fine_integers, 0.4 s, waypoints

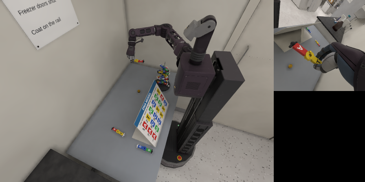R 459 -266 1121, 0 0 -100, 1 100 0, 14, tips 12 26 104, 19 52 105, 5 52 105, -8 36 47, -18 35 43. Base. Camera 236 591 1752, 16 -63 -76, -98 -19 -5
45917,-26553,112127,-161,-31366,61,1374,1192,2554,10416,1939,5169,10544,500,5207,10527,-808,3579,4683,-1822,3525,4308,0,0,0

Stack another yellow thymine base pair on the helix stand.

45495,-26630,112280,-175,-31402,38,0,1350,4433,9732,1798,4133,10195,460,4389,10187,-814,3594,4656,-1795,3526,4311,-10328,-989,-1246
